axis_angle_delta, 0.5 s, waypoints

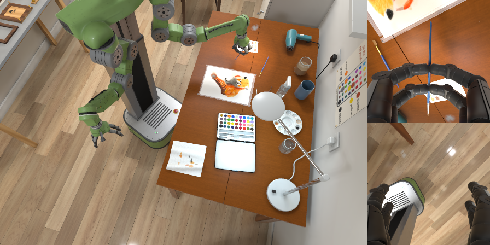R 190 -457 139, 10 -4 -99, -42 -91 -1, 126, tips 18 -74 147, 18 74 147, -18 74 147, -18 -74 147. L 433 526 98, 16 14 -98, -99 4 -16, 0, tips 19 7 130, 18 -7 130, -18 -7 131, -18 9 131. Base. Camera 836 -536 1352, -28 31 -91, 78 63 -3

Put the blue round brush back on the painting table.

right position: 0.0 -0.1 0.0
left position: -4.1 1.9 -6.0; rotation: -0.15 0.34 -0.93 32.0; thumb: 0.0 -1.4 -1.1; index: -0.1 2.5 -2.6; middle: -0.1 2.3 -1.8; ring: -0.1 -2.4 -1.8
base: 0.0 0.0 0.0
